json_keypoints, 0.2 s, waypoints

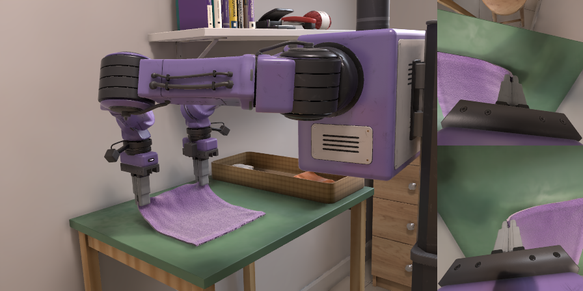R 539 -53 844, 0 -1 -100, -99 12 0, 4. L 563 155 844, -1 0 -100, 99 -11 -1, 4. Base. Camera -240 883 1185, 59 -78 -20, -80 -60 -5
{"right": {"points": [538.9, -51.3, 964.0, 551.3, -53.9, 844.1, 527.3, -51.2, 843.9]}, "left": {"points": [563.5, 154.9, 963.8, 574.7, 153.8, 843.7, 550.6, 156.6, 843.9]}, "base": [0.0, 0.0, 0.000]}

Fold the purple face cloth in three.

{"right": {"points": [533.4, -50.6, 962.0, 544.3, -53.1, 842.0, 523.0, -50.4, 842.0]}, "left": {"points": [557.9, 155.7, 961.8, 568.1, 154.8, 841.7, 546.0, 157.3, 841.8]}, "base": [0.5, 0.0, 0.001]}
